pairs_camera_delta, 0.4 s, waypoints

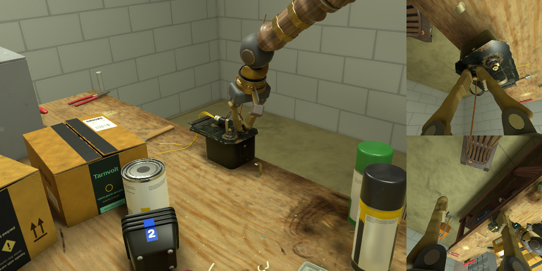R 372 -374 968, 6 91 42, -37 41 -83, 100. L 99 -29 922, -6 71 70, -93 21 -29, 9. Camera 468, -6 -91 -42

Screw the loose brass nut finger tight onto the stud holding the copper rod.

R: position x=+0 y=+0 z=+0 | L: position x=-1 y=+0 z=-2 rotation rx=-0.2 ry=-3.8 rz=-1.3 grip=-1
